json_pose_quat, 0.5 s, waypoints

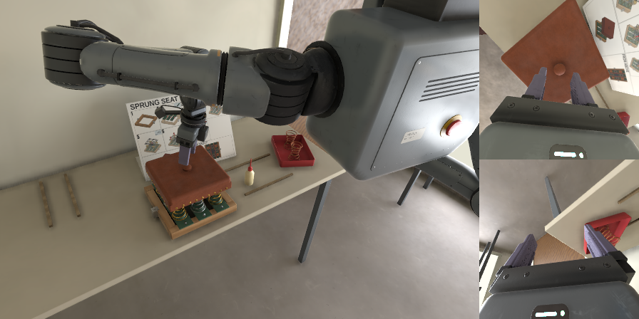R 251 -243 109, 34 0 -94, 33 94 12, 94. L 345 334 207, 11 14 -98, 81 -59 1, 48. Base. Camera -366 506 773, 70 -34 -62, -40 -92 5
{"right": {"position": [0.251, -0.243, 0.109], "rotation": [0.172, 0.174, 0.969, 0.032], "gripper": 0.094}, "left": {"position": [0.345, 0.334, 0.207], "rotation": [0.036, -0.887, -0.452, -0.082], "gripper": 0.048}, "base": [0.000, 0.000, 0.000]}

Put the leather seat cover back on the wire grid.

{"right": {"position": [0.251, -0.244, 0.109]}, "left": {"position": [0.322, 0.328, 0.263], "gripper": 0.094}}
